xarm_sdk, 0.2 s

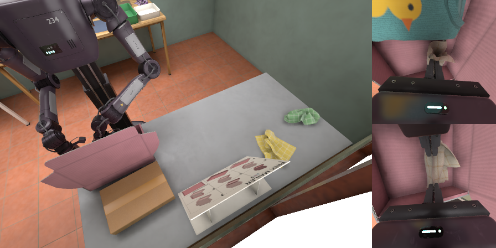R 424 -162 64, 37 18 -91, 93 1 38, 2. L 424 -74 68, 35 -35 -87, 93 1 37, 2. Base. Camera 943 183 885, -52 22 -83, 45 89 -4
right.set_servo_cartesian([423.8, -162.1, 64.5, 157.5, -9.5, 94.5])
right.set_gripper_position(17)
left.set_servo_cartesian([424.0, -74.4, 68.4, 156.7, 18.9, 82.6])
left.set_gripper_position(14)
base.move(0.0, 0.0, 0.0)

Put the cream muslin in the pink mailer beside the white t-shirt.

right.set_servo_cartesian([409.2, -161.0, 51.4, 161.9, -9.9, 93.7])
right.set_gripper_position(0)
left.set_servo_cartesian([407.9, -71.9, 54.3, 160.9, 18.8, 84.5])
left.set_gripper_position(0)
base.move(0.0, 0.2, 0.0)
